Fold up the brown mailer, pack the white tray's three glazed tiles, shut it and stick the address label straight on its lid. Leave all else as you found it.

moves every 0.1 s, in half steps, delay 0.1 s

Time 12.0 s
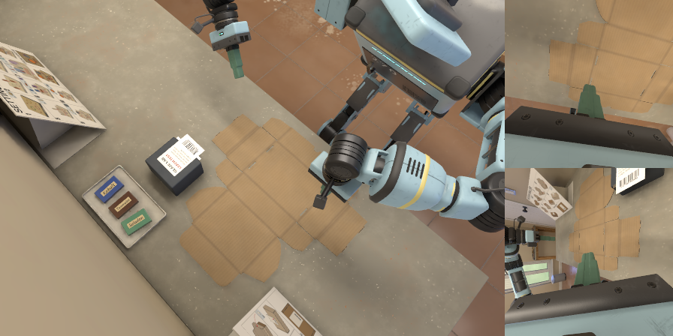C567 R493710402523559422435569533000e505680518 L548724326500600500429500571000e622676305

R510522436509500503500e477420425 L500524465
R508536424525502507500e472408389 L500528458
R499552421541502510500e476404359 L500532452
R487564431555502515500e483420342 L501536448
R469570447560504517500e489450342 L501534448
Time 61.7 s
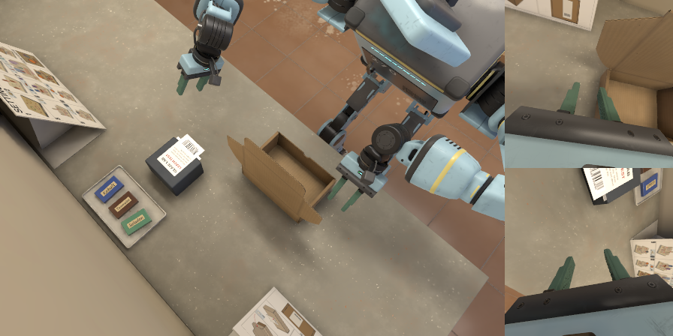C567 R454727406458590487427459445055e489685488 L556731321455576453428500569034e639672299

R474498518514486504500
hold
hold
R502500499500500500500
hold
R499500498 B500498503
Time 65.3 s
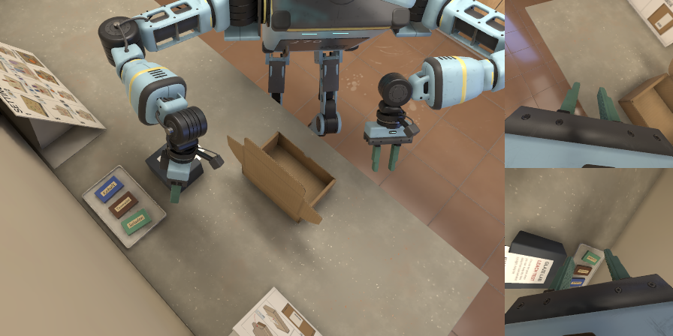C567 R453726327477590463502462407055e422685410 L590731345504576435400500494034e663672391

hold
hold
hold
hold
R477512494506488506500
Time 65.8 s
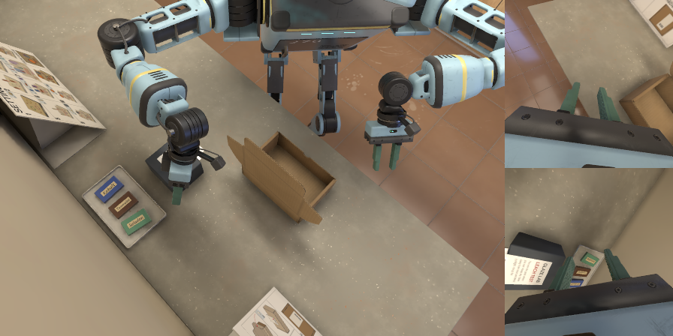C567 R454726326478590463503462407055e422685409 L590731346504576435400500493034e663672392

R455524489512476513500
R434536483518466519500
R422542478524458524500
R415546476527456525500
R418544477524456524500
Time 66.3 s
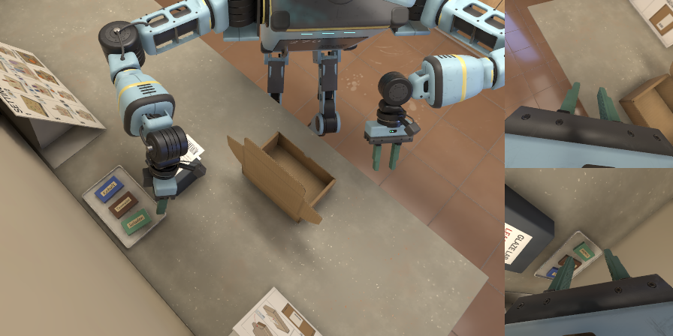C567 R438734322473592471534481408055e421687408 L590731346504576435400500493034e662672392

R429536480520462519500e507502488
R447526485515470516500
R470514492509482510500
R491506499
hold
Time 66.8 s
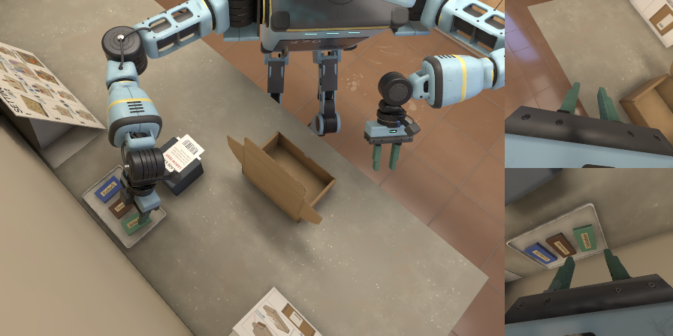C567 R423742318467592477559500419055e423688406 L590731346504576435400500493034e662672392

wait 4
R499500502
hold
hold
hold
R491530497500500500497
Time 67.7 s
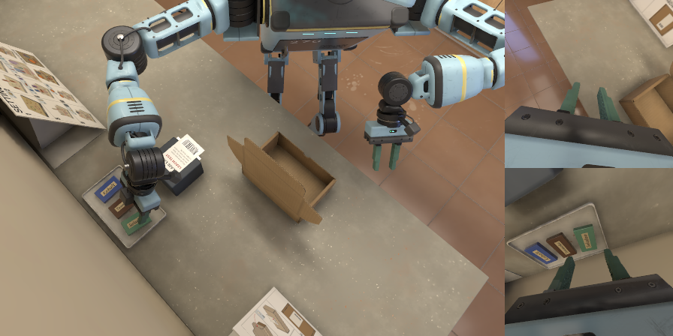C567 R424742319467591476558500419055e423688406 L590731346504576435400500493034e662672392

R479558494500500500497
R479564494
R488550493
R497528497
hold
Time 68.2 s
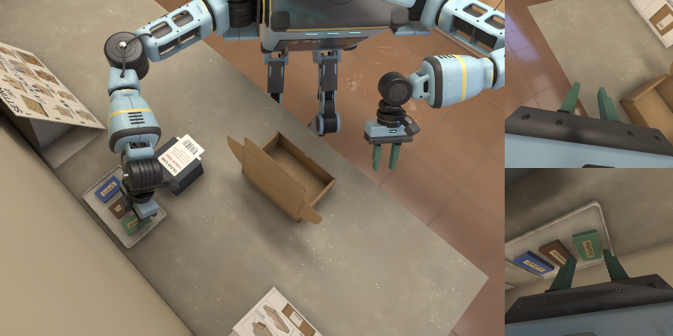C567 R420754317467591477558500419052e424692405 L590731346504576435400500493034e662672392

R502500499
hold
R499502498
R501506496
R501512496
R499514496498500501500
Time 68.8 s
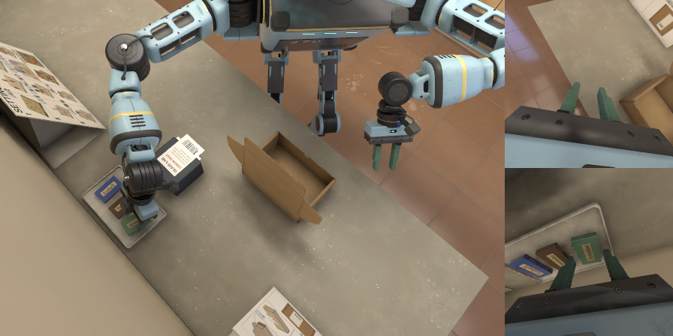C567 R420755317467591476559500419052e424693404 L590731346504576435400500493034e662672392

R497514497
R498516499
R498516499
R498510499
hold
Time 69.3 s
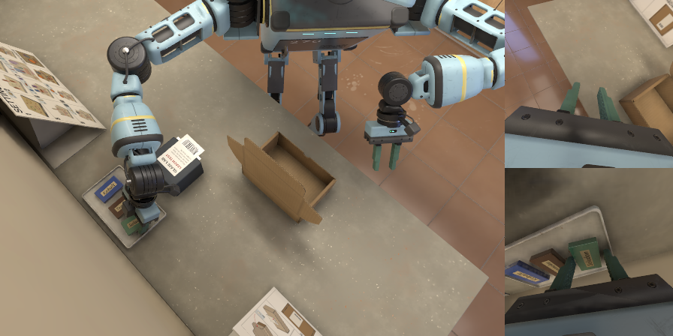C567 R419759316467591476558500419052e424695404 L590731346504576435400500493034e662672392

hold
R500500500500500500460
R500500500500500500460
R500500500500500500460
R500500500500500500490
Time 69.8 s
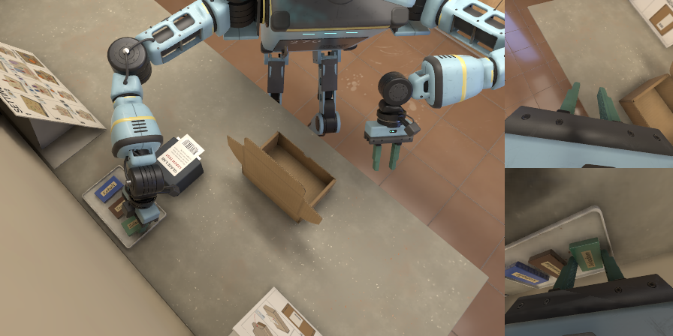C567 R419760316467591476559500419044e425695403 L590731346504576435400500493034e662672392

R500498500500500500490
R502490501500500500490
R505476503
R508456506e495478506
R514438510501500498500
R542424523501494491500
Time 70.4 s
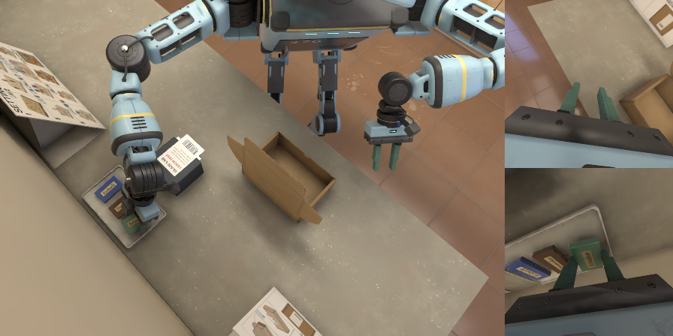C567 R420755316467591476559500419044e424693404 L590731345504576435400500493034e662672392

R572420537502488487500
R583416546502486485500
R584418550503486482500
R582420555503486482500
R580420557504486484500e491474524
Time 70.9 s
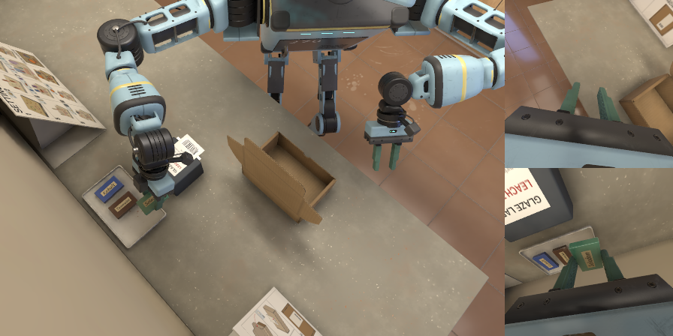C567 R438734326480595474566493425044e420687411 L590731346504576435400500493034e662672392

R579418561504486484500
R576420565504486484500
R572424566502488487500
R573424568502488487500
R574424571501490489500
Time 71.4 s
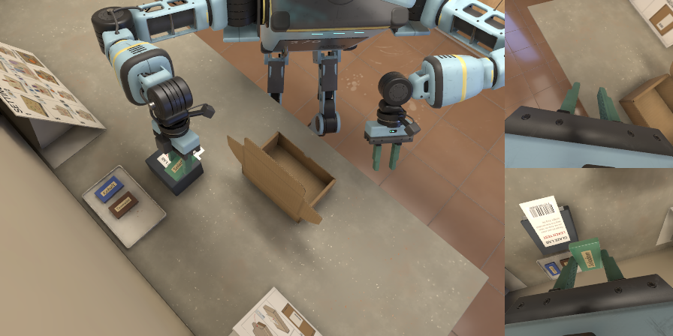C567 R459712342497596474573485433044e418681416 L590731346504576435400500493034e662672392

R575430573501490491500
R577440573501492496500e512466492
R579452568500496500500e515462487
R578474556499498504500e525462473
R578500543499500509500e531466463
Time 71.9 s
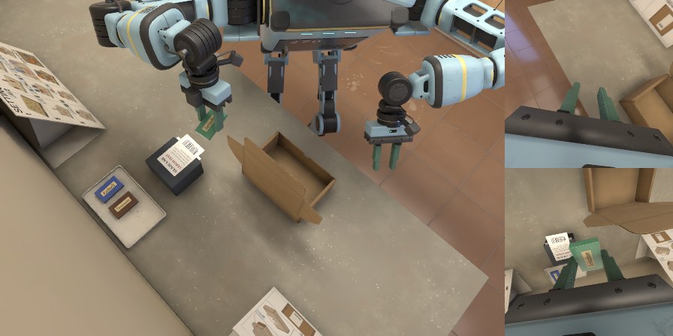C567 R479695361504596473577480439044e420674416 L590731346504576435400500493034e662672392

R580526530497504511500e542468452
R582548521498506515500e553470440
R581568511499508517500
R581582505496508516500
R575590500496508516500
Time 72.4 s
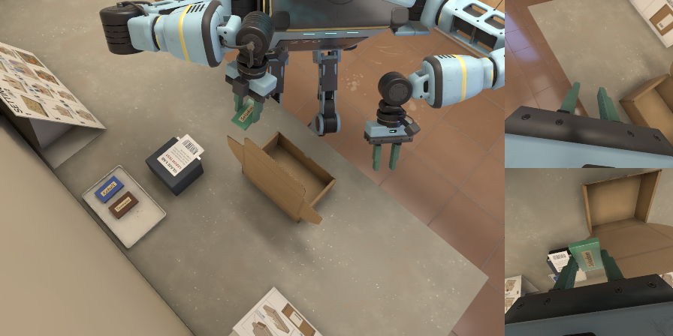C567 R501703368491596472576489436044e433665401 L590731346504576435400500493034e662672392

R570594495496508516500
R563590493498508513500e590512433
R556582493497506511500e586516445
R546570494499506509500e574520456
R534554496498504507500
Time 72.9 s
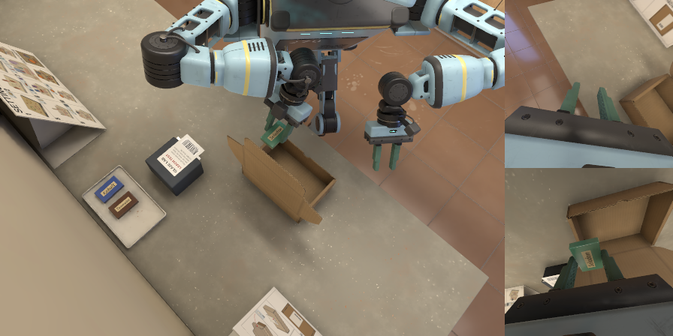C567 R519728367475592471572498431044e456668382 L590731345504576435400500493034e662672392

R518530499
R506510500501500502500
hold
hold
R491534484500498500500
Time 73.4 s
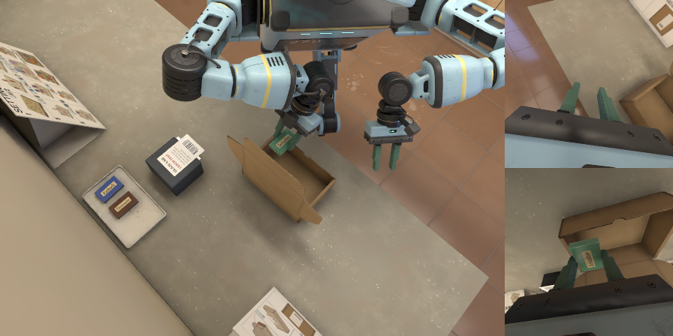C567 R524735366471591471571500429044e464671377 L590731346504576435400500493034e662672392

R482568470
R477584467501498498500
R480578475
R486564483e493532498
R491550490
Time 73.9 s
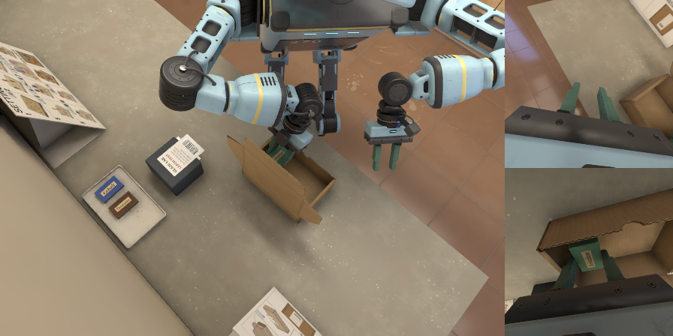C567 R519751360472592471572500430044e461681376 L590731345504576435400500493034e662672392

R494534494
R495522497
R499514498
R499510498500500500510
R499508498500500500509
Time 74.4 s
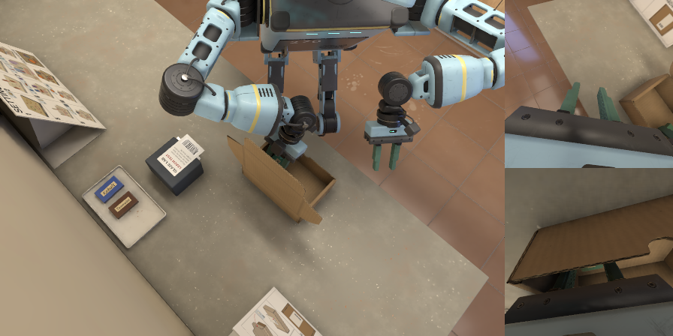C567 R518760359472591471572500430044e460685376 L590731346504576435400500493034e662672392

hold
hold
R498504501
R501494502
R502480506
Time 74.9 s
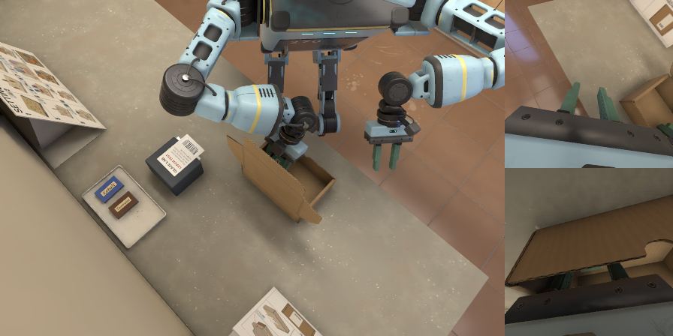C567 R518760358472591471572500430053e461685376 L590731346504576435400500493034e662672392

R506464506
R509454510
R513440515
R517430520e512452505
R519434521e516456504
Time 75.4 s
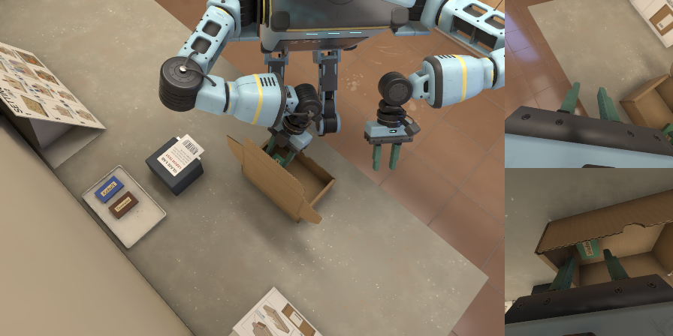C567 R520748361472591471572499430053e461680376 L590731345504576435400500493034e662672392

R512444519500500500507
R481430514499498498500
R445412513499498496500
R426404510498496492500
R423408507500496492500e403468574
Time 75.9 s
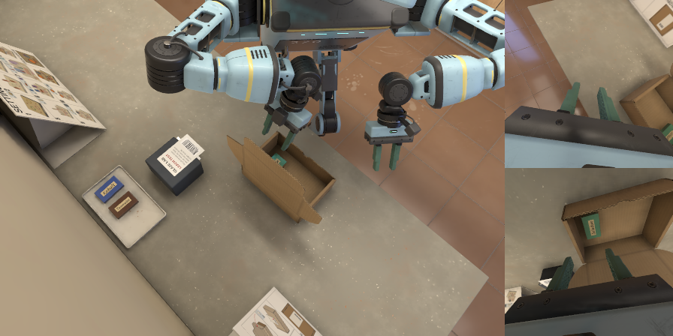C567 R515728366475592469573497431060e455669382 L590731345504576435400500493034e663672392

R419412502500498494500
R416416499498498494500
R410426492498496492500
R404436486498496492500
R398452475498498494500
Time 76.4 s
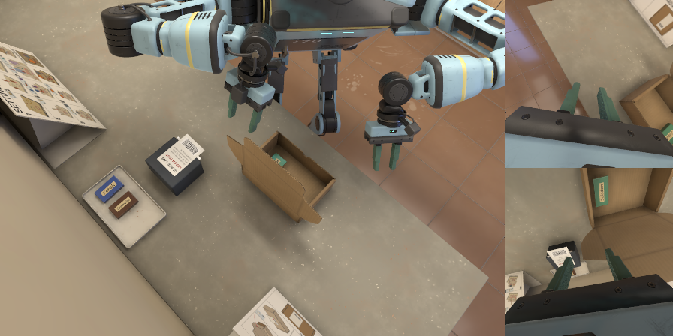C567 R492705365484593467575490434060e431667403 L590731346504576435400500493034e663672392

R398470466498498494500
R398492460501498496500e454538562
R396512453499500498500e464534555
R398534448
R404550446
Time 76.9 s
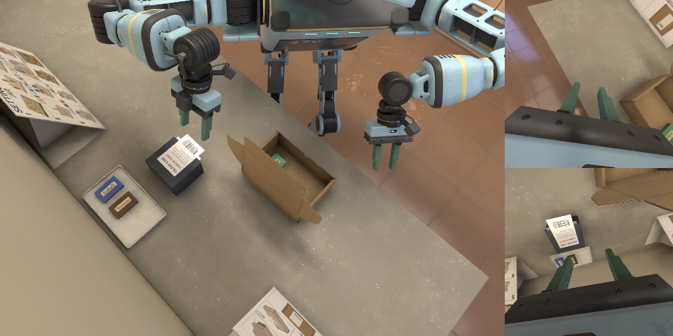C567 R464702355488593466575486435060e417676420 L590731346504576435400500493034e663672392

R410560446501502502500
R413568449501502504500
R416574450500502506500
R414576453500504508500
R413576455501504510500
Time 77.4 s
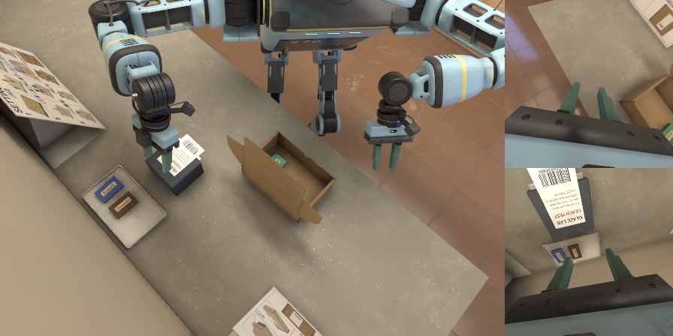C567 R439720342485593468574489434060e413685426 L590731346504576435400500493034e662672392

R414576457501504510500
R417574463502504512500e505508490
R425564468502504512500e504504486
R437552473499504511500e504506486
R452542479500504506500e505506488
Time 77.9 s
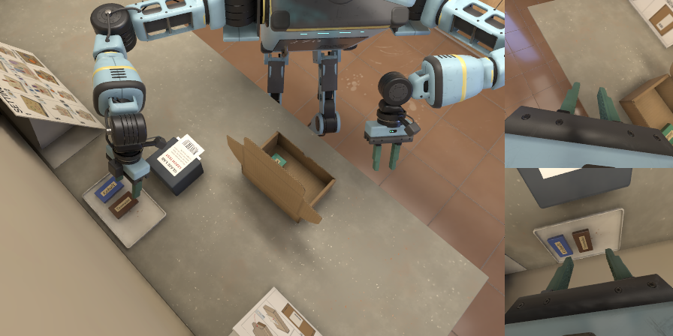C567 R416738333474592471572498431060e413688425 L590731346504576435400500493034e662672392

R474522489
R493506496
hold
hold
R502500499501500502500
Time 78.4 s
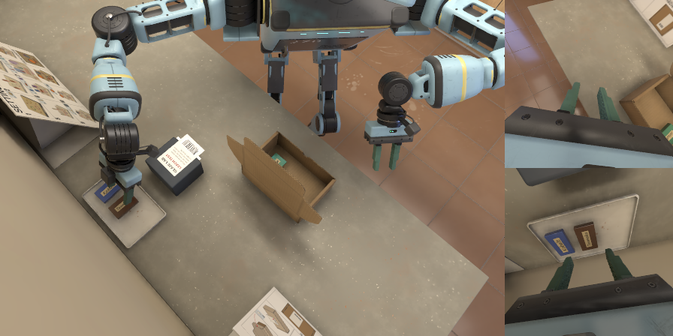C567 R411742331472592471571499430060e414689423 L590731346504576435400500493034e662672392

hold
R501516496
R495546491
R493562490
R493558490
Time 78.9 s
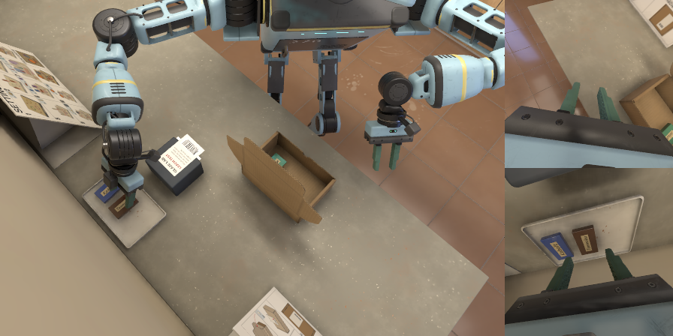C567 R410748330471591471571500430060e414690422 L590731346504576435400500493034e662672392

R495544491
R494536495
R495528497
R497522497
R499514496500500500460
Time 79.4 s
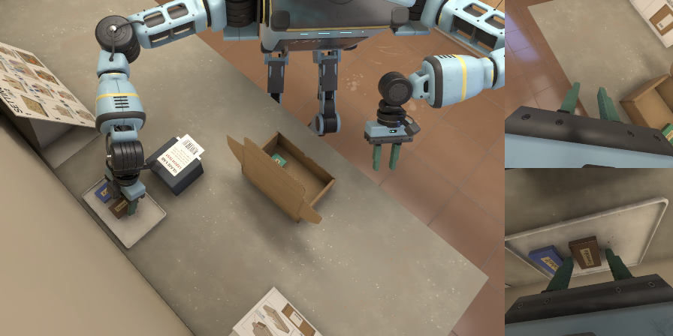C567 R409759329471591471571500430060e415693419 L590731346504576435400500493034e662672392

R499504498500500500460
R500500500500500500460
R501500502500500500490
R501494502500500500490
R503484503500500500490
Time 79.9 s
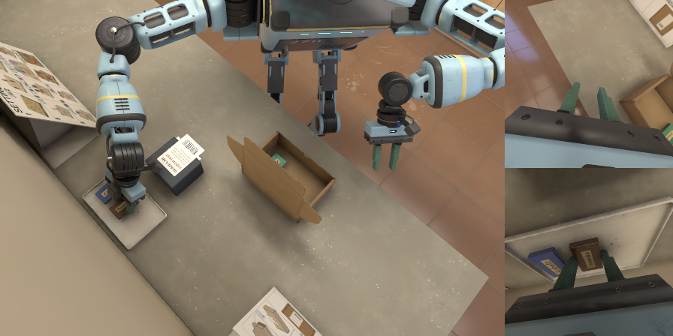C567 R409760328471591471571500430044e416693419 L590731346504576435400500493034e662672392

R506466505
R509446508
R523426506499500498500
R549410497498498492500e501474502 Le500502500
R570404491497498490500e505470494
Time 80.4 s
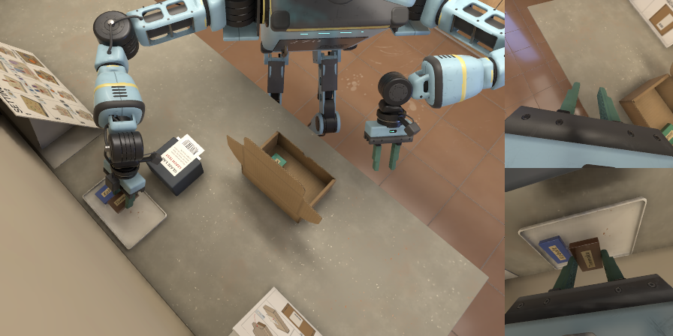C567 R413747330473592471571499430044e415691421 L590731346504576435400500493034e662672392

R577404493496498489500e507472489
R581410498496498489500
R584414501496498489500
R589418504496498489500
R592422507496498489500
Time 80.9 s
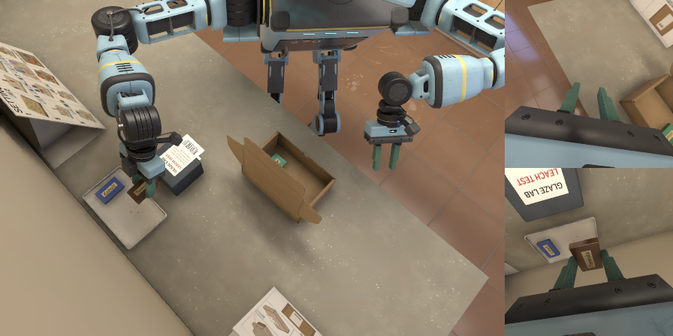C567 R435722328483593466572489431044e416684418 L590731346504576435400500493034e662672392

R598428512496496489500
R599432516497496490500e518466478
R597436516498498492500e523460474
R599434516498500492500
R603436516498500494500
